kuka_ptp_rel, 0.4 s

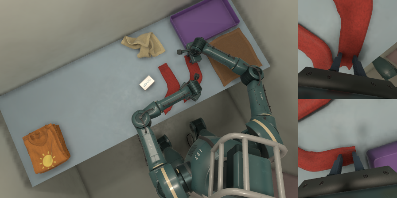R joints 66 31 -69 70 68 -90 -48, 561 -212 814, 1 1 -100, 99 -11 1, 30. L joints 73 -1 -92 87 73 -88 26, 376 -92 814, 0 0 -100, -88 -47 0, 33. Torso joints 359. Base. Camera 302 196 2061, 12 -6 -99, -44 -90 0

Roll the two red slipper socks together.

R: PTP_REL {A1 0.08, A2 -0.02, A3 -0.15, A4 0.06, A5 -0.21, A6 -0.21, A7 0.16}
R: GRIP(24.4)
L: PTP_REL {A1 -0.01, A2 0.10, A3 -0.03, A4 0.24, A5 -0.19, A6 0.08, A7 0.13}
L: GRIP(27.0)
